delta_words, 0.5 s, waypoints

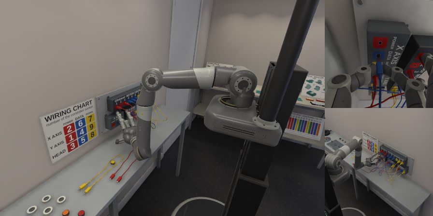R -228 579 984, -56 -9 82, 4 -100 -8, 6, tips 0 -15 175, 30 96 176, 0 14 177, -30 95 176. Base. Camera 1523, 2 41 91, 100 -6 0

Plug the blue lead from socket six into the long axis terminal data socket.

R left 9 down 1 away 4 tipaway 3 tipleft 1 close 6t500529484m500456472r500500500 B500500500
